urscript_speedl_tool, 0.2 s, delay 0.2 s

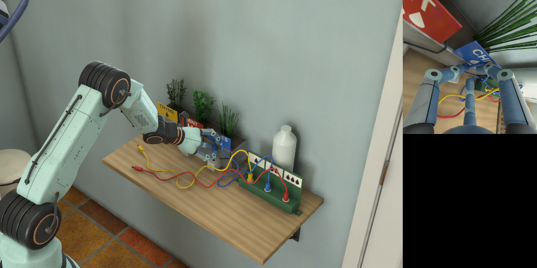R 34 1199 1466, 74 58 36, 63 -40 -67, 26, tips 0 -20 147, 19 11 147, -18 10 147. Base. Camera 1290, 0 62 79, 100 0 0

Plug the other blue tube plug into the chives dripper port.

speedl(in_tool([-0.013, 0.000, 0.011, 0.00, 0.00, 0.00]), a=5)
rq_move(205)
set_thumb([0.000, 0.000, 0.000])
set_index([0.000, 0.000, 0.000])
set_middle([0.000, 0.000, 0.000])
set_base([0.000, 0.000, 0.00])
